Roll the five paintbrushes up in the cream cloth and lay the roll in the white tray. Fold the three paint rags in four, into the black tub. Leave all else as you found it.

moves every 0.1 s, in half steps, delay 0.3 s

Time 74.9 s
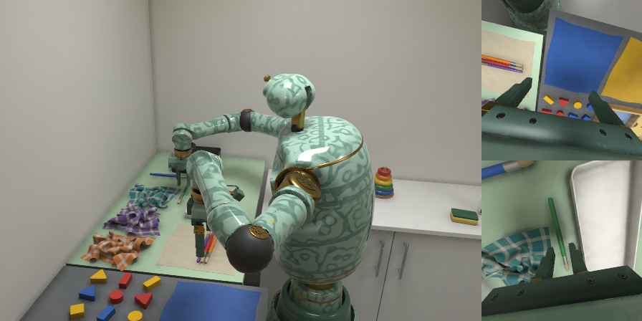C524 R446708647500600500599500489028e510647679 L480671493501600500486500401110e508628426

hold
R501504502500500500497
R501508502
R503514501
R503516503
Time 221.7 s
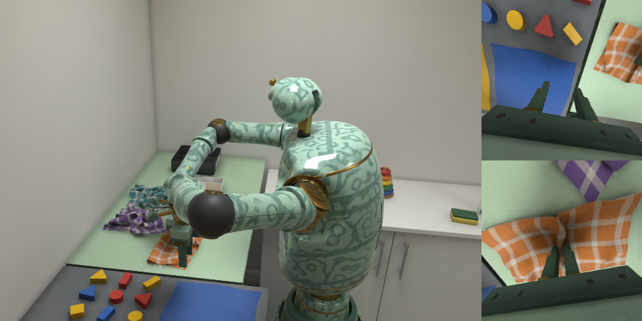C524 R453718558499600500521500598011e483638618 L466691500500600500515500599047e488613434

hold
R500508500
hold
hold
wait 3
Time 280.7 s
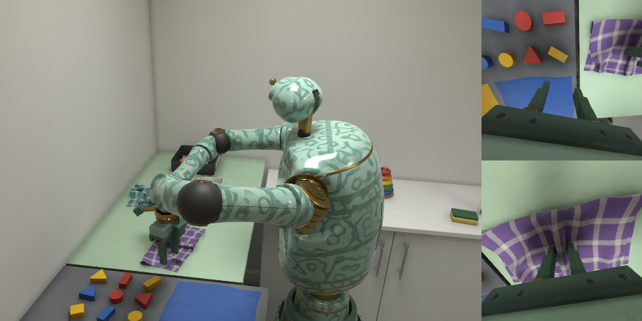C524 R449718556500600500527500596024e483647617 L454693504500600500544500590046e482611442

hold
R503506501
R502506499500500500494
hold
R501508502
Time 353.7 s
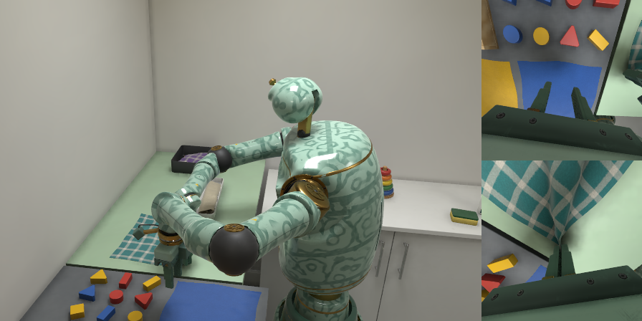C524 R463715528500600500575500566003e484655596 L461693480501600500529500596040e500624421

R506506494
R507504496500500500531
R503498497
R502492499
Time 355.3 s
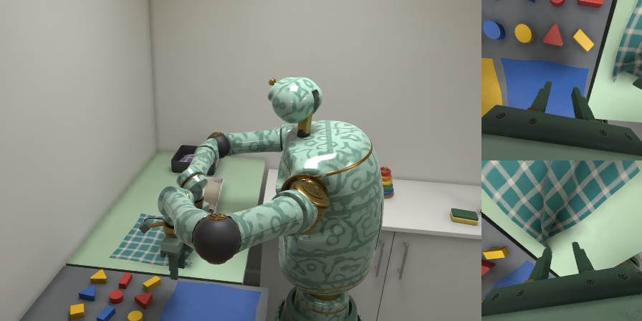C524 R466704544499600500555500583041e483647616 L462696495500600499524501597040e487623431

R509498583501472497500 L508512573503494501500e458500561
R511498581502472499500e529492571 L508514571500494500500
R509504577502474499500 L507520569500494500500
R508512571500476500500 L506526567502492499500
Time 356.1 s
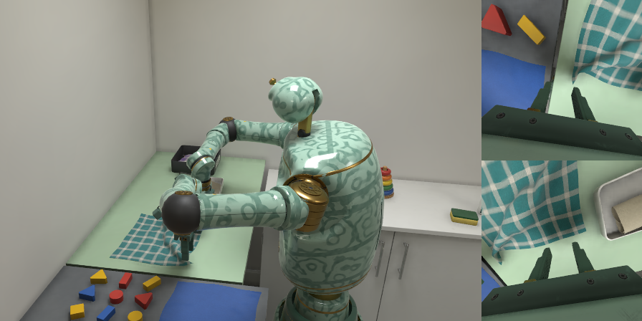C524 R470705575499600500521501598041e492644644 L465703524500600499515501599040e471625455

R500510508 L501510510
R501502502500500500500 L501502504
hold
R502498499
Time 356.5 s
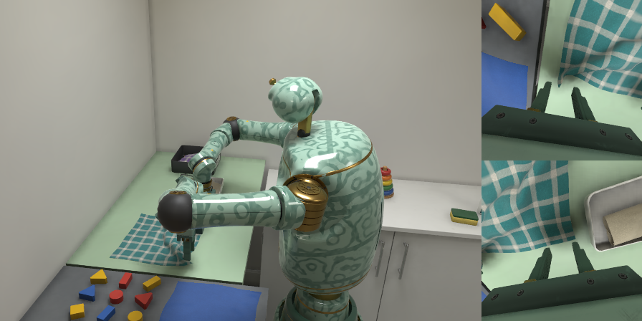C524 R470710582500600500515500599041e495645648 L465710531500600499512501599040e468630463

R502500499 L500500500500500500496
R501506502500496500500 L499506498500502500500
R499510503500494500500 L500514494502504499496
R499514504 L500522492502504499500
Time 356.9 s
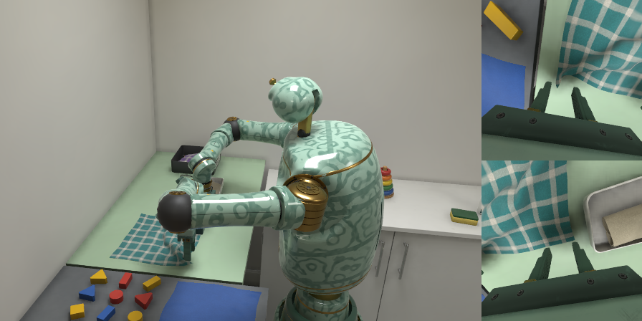C524 R470710582500600500515500599041e496646649 L465710532500600499512501599036e467630463

R499516504 L500526492
R501518502 L498524494
R501516502 L499522496500500500492
R500512500 L499516498
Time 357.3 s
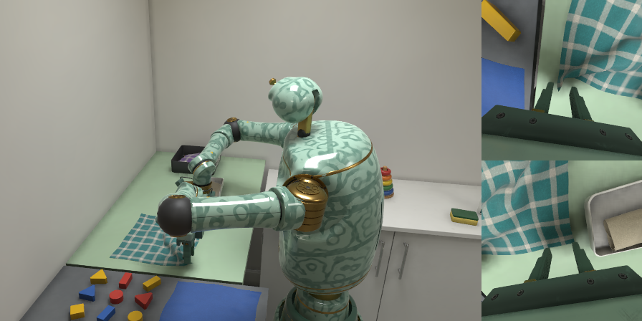C524 R470712583500600500513500599041e496647649 L465714530500600500514500599032e468632462

R500510500 L500510500500500500488
R502510499
R502508499 L502502499500500500488
R500504500
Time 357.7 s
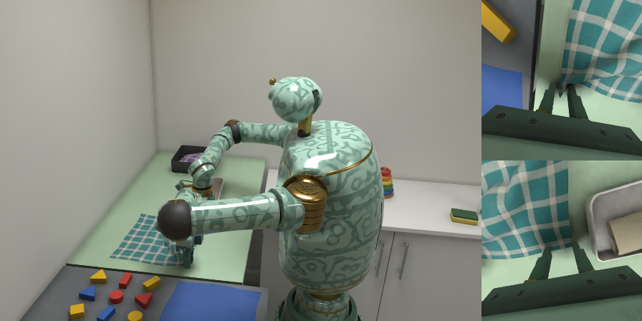C524 R470716583500600500513500599041e496649649 L465718530500600500514500599013e468635462

R500502500
hold
hold
hold
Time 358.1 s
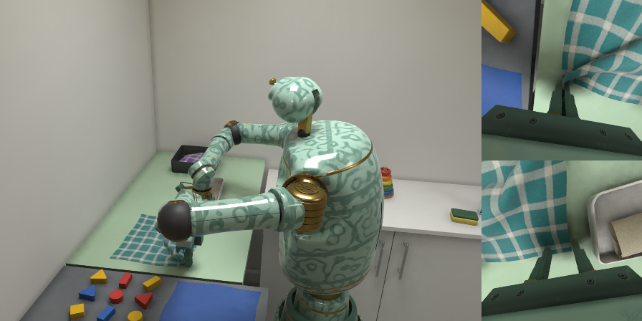C524 R470717583500600500513500599041e496650648 L465718530500600500514500599003e468635462

R502500499
R502504499
R500506500
R500506500
R500508500
hold
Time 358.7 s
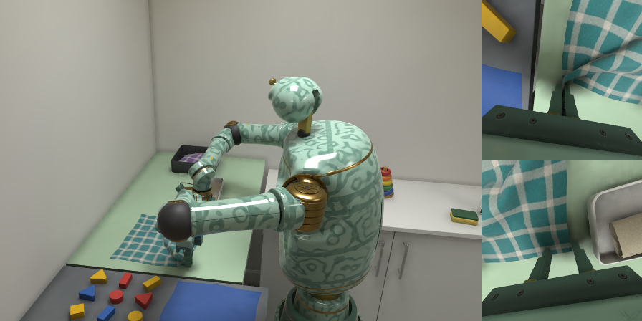C524 R470718583500600500513500599041e496650648 L465718530500600500514500599003e468635462

hold
R503506501
hold
hold
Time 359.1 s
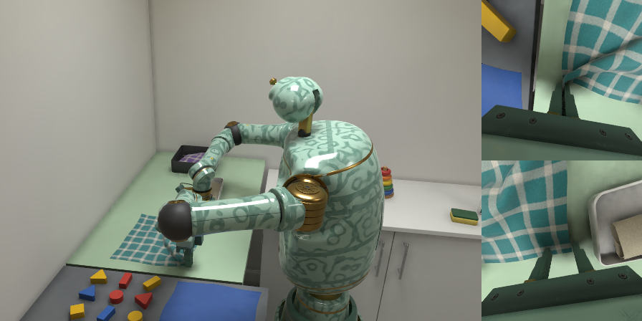C524 R470718583499600500513501599041e496650648 L465718530500600500514500599003e468635462

hold
hold
R502506499499500498500
hold
hold
R503508501
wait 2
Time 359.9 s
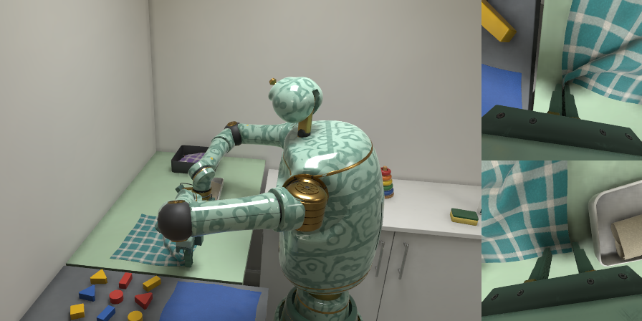C524 R470718583500600499513501599041e497651649 L465718530500600500514500599003e468635462

hold
hold
R502506499500500500500
hold
hold
R503508501
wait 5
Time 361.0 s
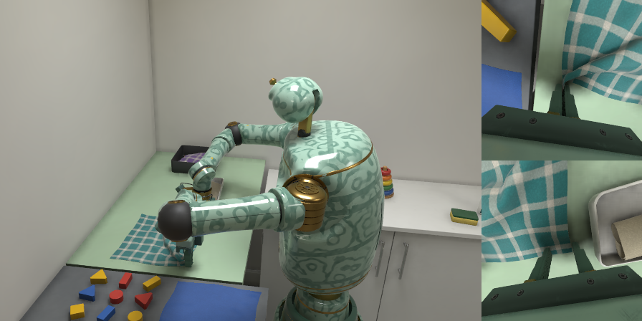C524 R470718583499600498513502599041e497651649 L465718530500600500514500599003e468635462

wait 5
R502506499500500500500
hold
R503508501499500498500
hold
hold
hold
hold
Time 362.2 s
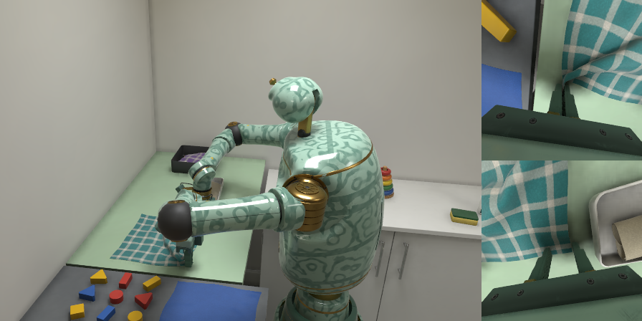C524 R470718583499600497513503599040e497651650 L465718530500600500514500599003e468635462

hold
R501498502504502499500
R503496501506504500500
R505496494506506500500
R507498489502506499500
R505500490500504500500
R504502492 L501500502
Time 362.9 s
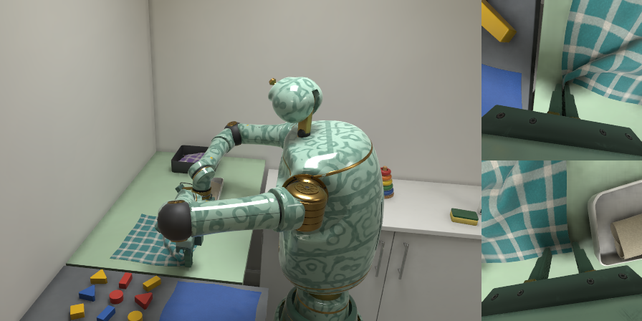C524 R470718583500600500515500599041e496650648 L465718530500600500514500599003e468635462

R505502494
R503502497
hold
hold
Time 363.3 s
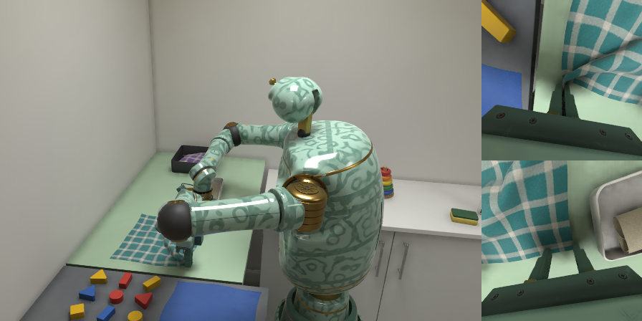C524 R471718581500600500517500599041e496651647 L465718530500600500514500599003e467635462

R500504500
hold
R501506502
hold
hold
R500508500
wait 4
R500506500500500500495
hold
R502508499502500499495
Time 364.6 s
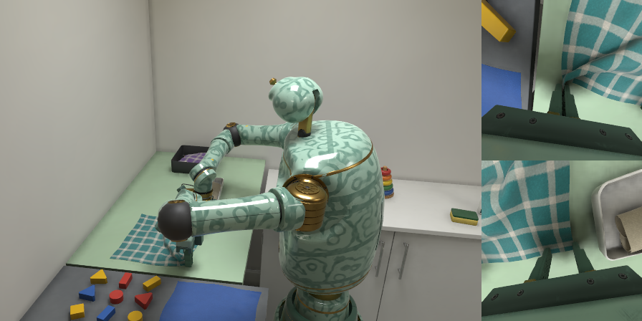C524 R471718581500600500517500599041e496651647 L465718530500600500514500599003e467635462

hold
R501506497499500498496
R501508497499500498500
R501508497500500500495
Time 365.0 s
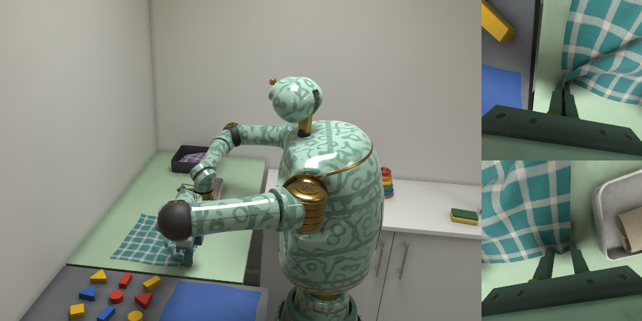C524 R471718580499600500517500599031e495651647 L465718530500600500514500599003e467635462

hold
R501506497502500499496
hold
R501508497499500498495
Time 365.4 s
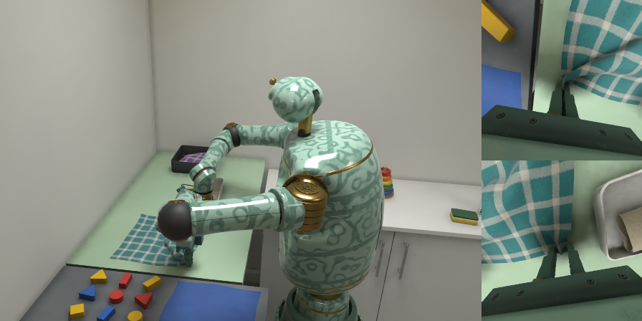C524 R471718580499600500517500599022e495651646 L465718530500600500514500599003e467635462

R501508497
R501508497500500500497
hold
R501506497502500499496
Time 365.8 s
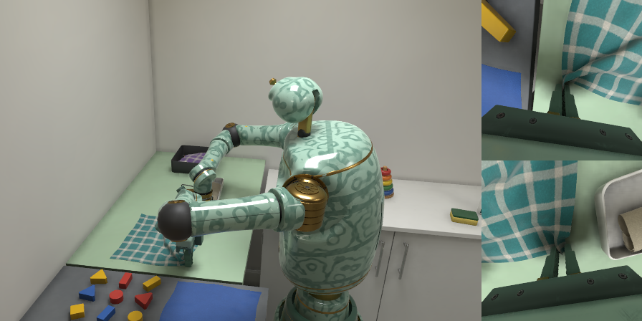C524 R471718579500600500517500599013e495651646 L465718530500600500514500599003e467635462

hold
R502508499499500498495
R502508499
hold
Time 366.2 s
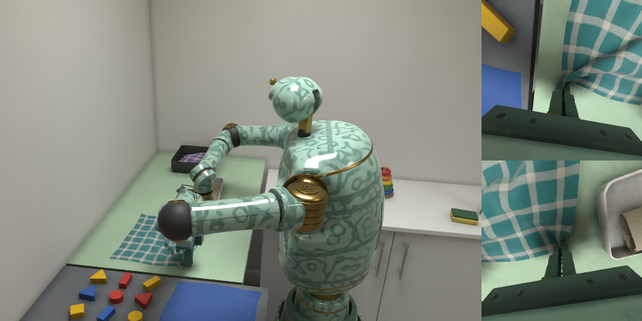C524 R471718579499600500517500599004e495651645 L465718530500600500514500599003e467635462

hold
R502506499
hold
hold
R500508500
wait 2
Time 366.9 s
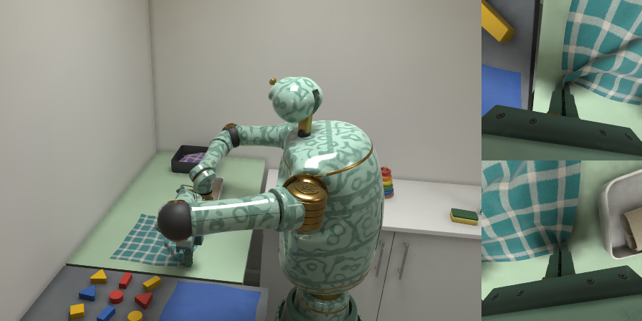C524 R471718578500600500517500599003e495651645 L465718530500600500514500599003e467635462

R503500501 L501492497500504500500
R504490501 L501482497500508500500
R504476501502498499500 L503470497500512500500
R504462501 L505462496498516501500
R506450500500498500500 L507452496498522501500
R508442500 L507442496500526500500
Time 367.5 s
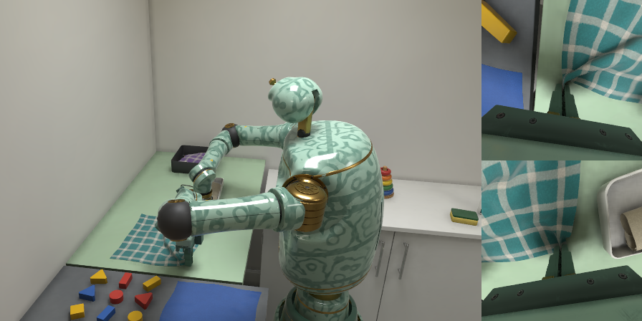C524 R471718578500600500517500599002e494651645 L465717530500600500517500599003e468634462

R511432501500498500500 L511432494500528500500
R513426500502498499500 L515426493500530500500
R517422501 L517422495500528500500
R519422500 L519422494500524500500
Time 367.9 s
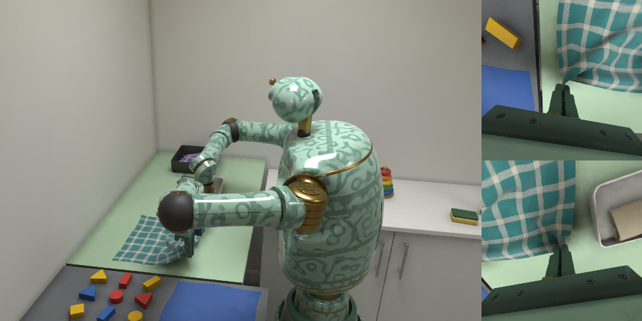C524 R472708578500600500516500599002e494645646 L466707529500600500532500595003e469627460

R521422500 L522422495498522501500
R523422499 L522422495497520499500
R523422499 L523422495499520498500
R523422499 L523422495500518500500
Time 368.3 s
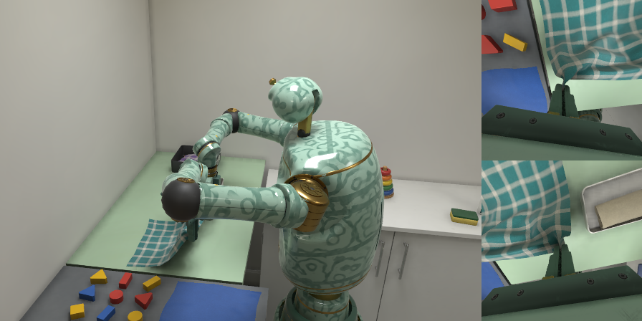C524 R475692579500600500515500599002e494636647 L469691528499600501550500587003e472617456

R525422499 L525422494500514500500e525454492
R529424497 L527424494e525456494
R529424497 L528424495e525460494
R528426495 L528426495
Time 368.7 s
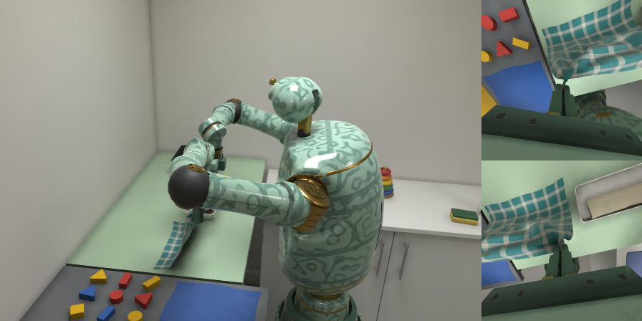C524 R479675578500600500515500599002e495626648 L473674527499600501562500579003e476608454

R526434496 L526434496
R524442497 L524442497
R520452498 L520452496
R516460499 L516460497
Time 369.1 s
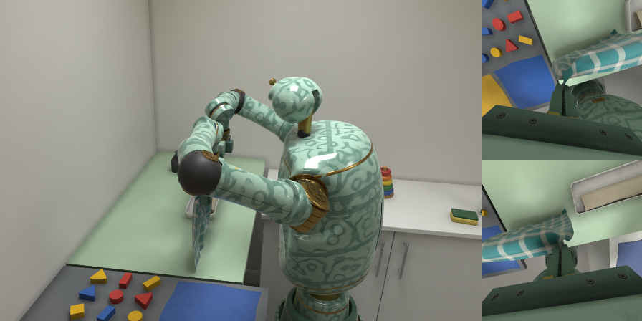C524 R485659578500600500515500599002e497617647 L479658526499600501564500577003e482599452

R512468498 L512470498500502500500
R508478500 L510478499
R504488499 L506488498
R502496499
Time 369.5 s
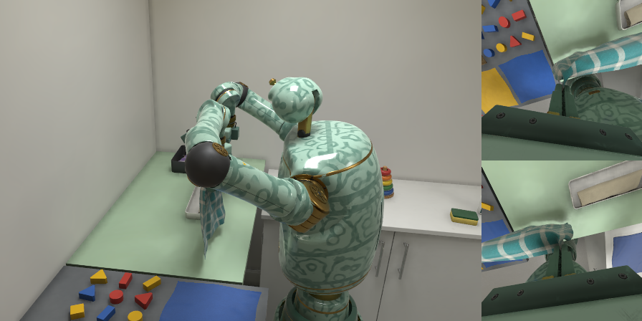C524 R489649577500600500515500599002e499610646 L483648525500600501564500577003e486595452

hold
hold
hold
hold
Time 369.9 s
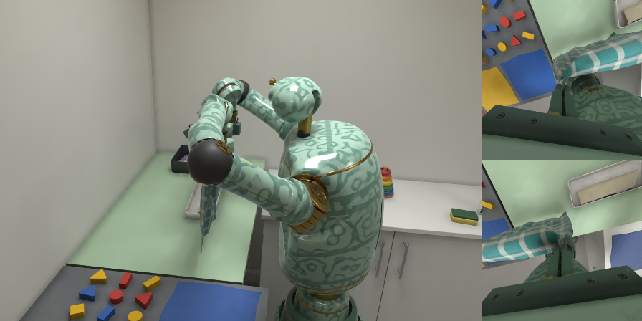C524 R490646577500600500515500599002e500608646 L484645525500600501564500577003e487593451

hold
hold
hold
hold
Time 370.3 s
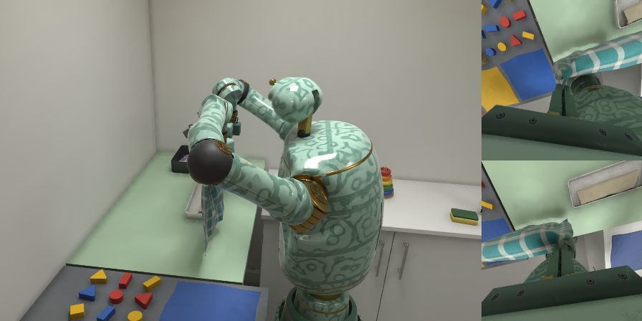C524 R490646577500600500515500599002e500608646 L484645525500600501564500577003e487593451

hold
hold
hold
hold
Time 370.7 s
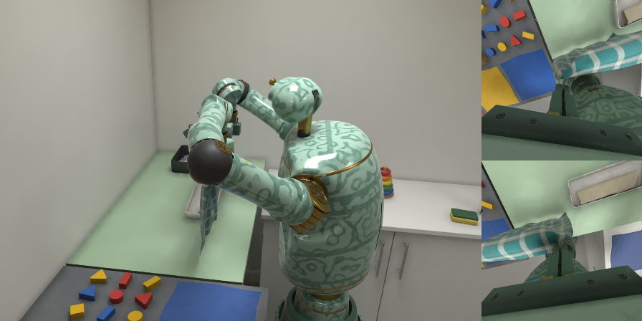C524 R490646577500600500515500599002e500608646 L484645525500600501564500577003e487593451

hold
hold
hold
hold
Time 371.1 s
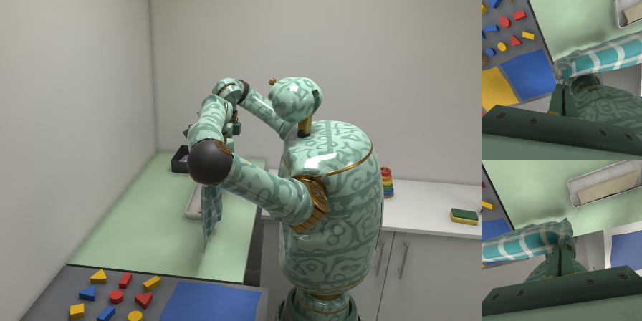C524 R490646577500600500515500599002e500608646 L484645525500600501564500577003e487593452

hold
hold
hold
hold
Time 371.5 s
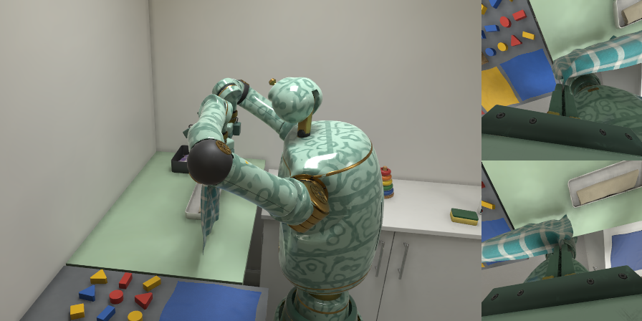C524 R490646577500600500515500599002e500608646 L484645525500600501564500577003e487593452

hold
R506506500 L506506500
R510512499 L510512499
R516520497 L515522500497500499500
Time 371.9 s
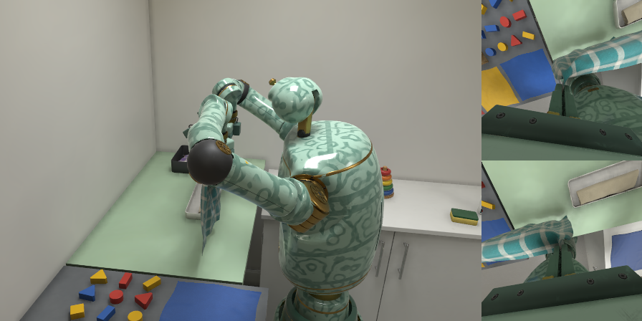C524 R490646577500600500515500599002e500608646 L484645525500600501564500577003e487593452

R520526496 L518530498
R520536498 L518538498
R516542499 L515544500
R498550501 L499554503
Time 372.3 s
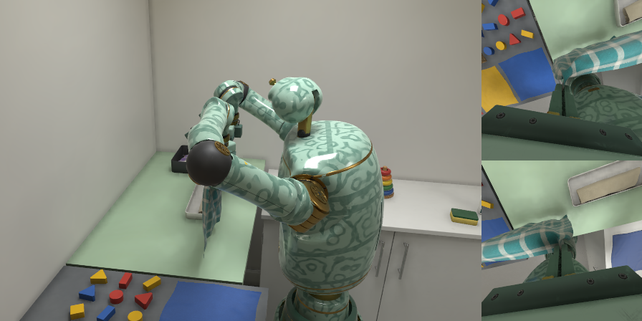C524 R492648577500600500515500599002e499610646 L486647525500600500564500577003e486594452

R478556503 L478558505
R460556506 L460556506e483522505
R450550507 L448550508
R444546509 L444546507
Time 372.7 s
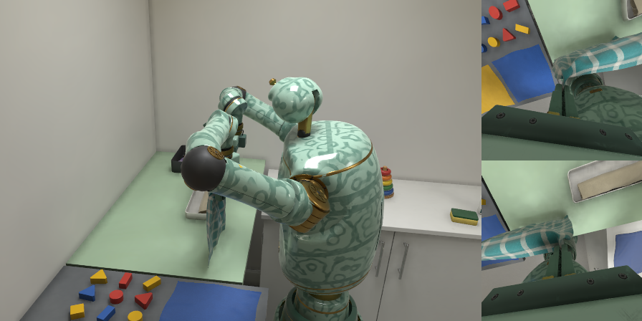C524 R494659576500600501515499599002e497617647 L488659525500600499564500577003e481600453

R440546508 L440546508
R438546509 L438544509
R440546508 L440544510
R440544508 L440544508
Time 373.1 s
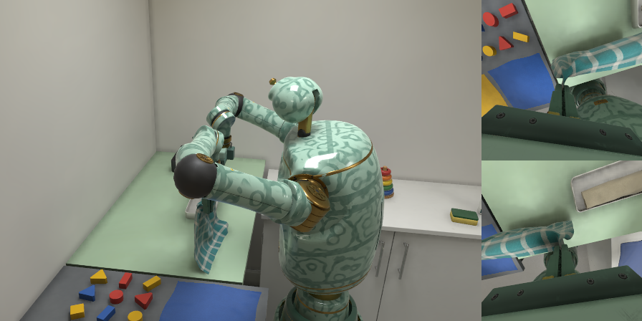C524 R483670578501600501515499599002e496623648 L477670526501600499564500577003e477605455

R440544508 L438544509
R438544509 L438542509
R436544510 L436542510
R438542509 L438542509
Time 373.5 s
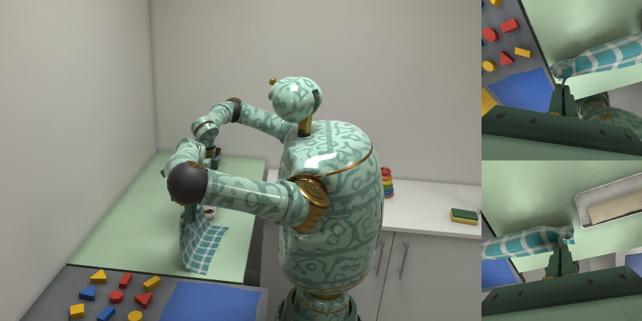C524 R472678580501600501515499599002e495627647 L466678528501600499564500577003e474609457

R438542509 L438542509
R438540509 L438542509
R438540509 L436542510
R436536510 L436536510
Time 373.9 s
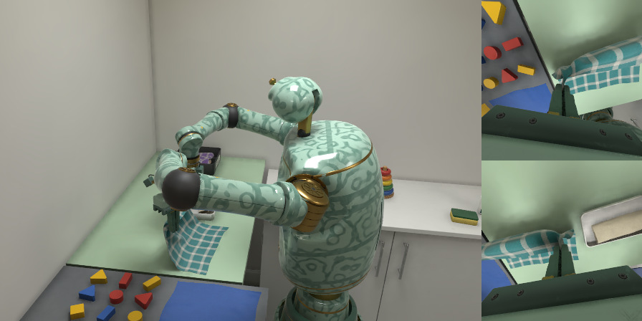C524 R459688582501600501515499599002e493631644 L452688530501600499564500577003e471615462

R434528510 L436526510
R437514507 L438514509
R444502507 L442502510
R452494507 L451494509
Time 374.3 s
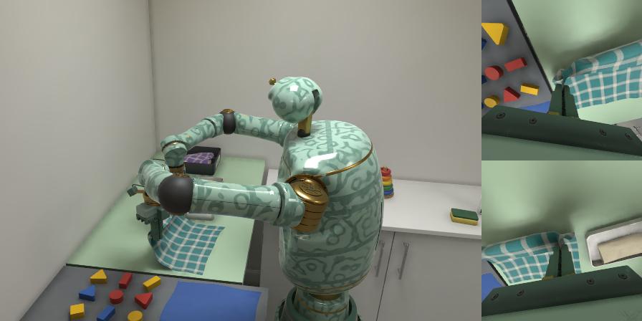C524 R446697584501600501515499599002e490636639 L439697532501600499564500576003e467621468

R460492506 L460492506
R470494503 L470494505
R478494503 L478496505
R488496502
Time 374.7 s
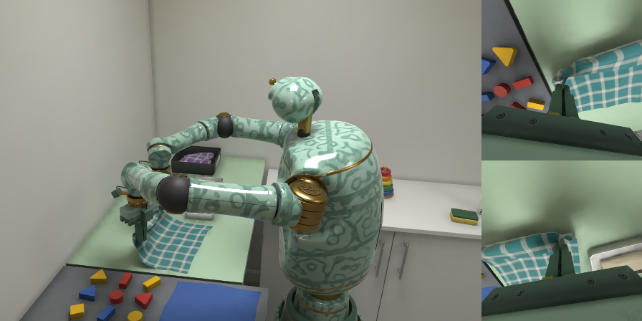C524 R433699586501600501515499599002e486637631 L426699534501600499565500576003e465625476

R496496501498500501500 L498496501
hold
hold
hold
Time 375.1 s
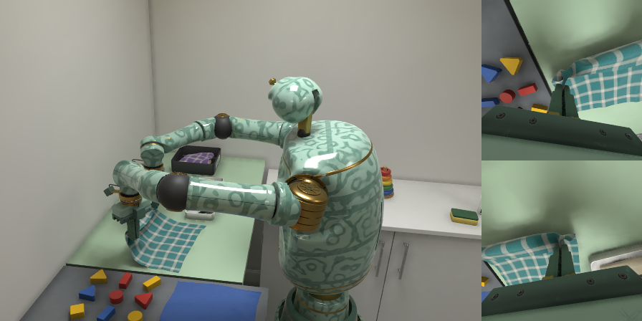C524 R428698586500600501515499599002e486636629 L422698535500600499564500576003e465625478

R508500498 L506500498
R515500495 L511502496
R522502495500502500500 L518502497500502500500
R528502495500504500500 L523502495500504500500
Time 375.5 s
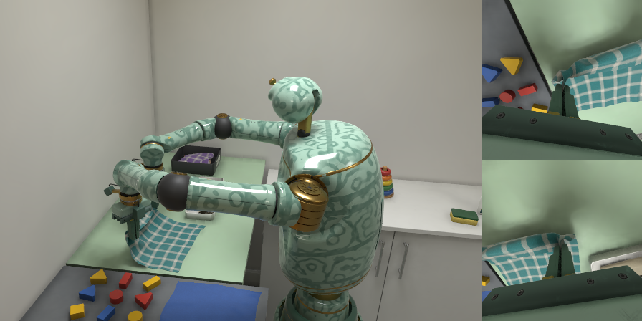C524 R428698586500600500515500599002e486636629 L422698535500600500564500576003e465625478

R537504492500504500500 L530504495500504500500
R544504493500504500500 L536504493500506500500
R551506490499506498500 L541508491500506500500
R555510489499506498500 L547512489502506499500
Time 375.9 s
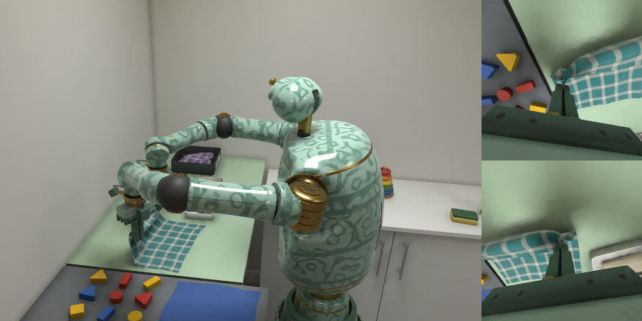C524 R433699585500600500517500599002e487637632 L426699534500600500566500575003e465625476

R557516488 L549516489501504497500
R557520488500502500500 L549520489
R553524488 L551524490
R551528488 L551528488
